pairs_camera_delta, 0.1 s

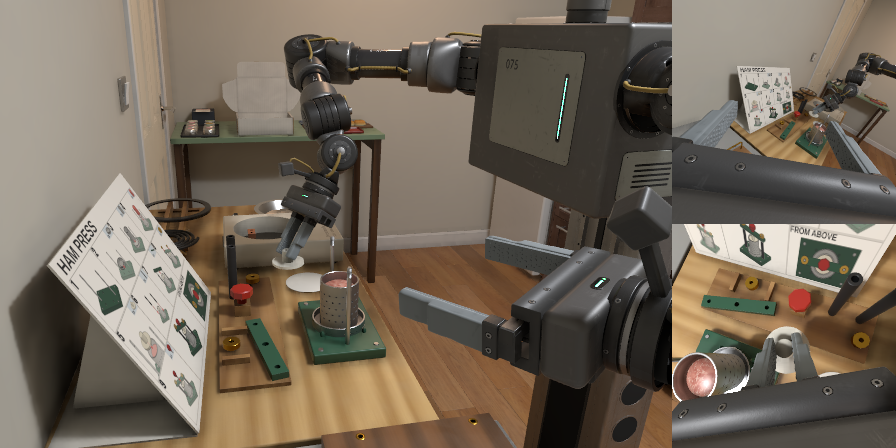R -92 50 1025, -45 89 -11, -68 -26 69, 20. L 101 41 435, -70 -19 69, 71 -31 63, 110. Camera 1364, 2 -94 -34

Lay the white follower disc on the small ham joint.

R: position x=+37 y=-8 z=-45 rotation rx=+0.3 ry=-3.3 rz=-1.4 grip=-10 | L: position x=+0 y=+1 z=+0
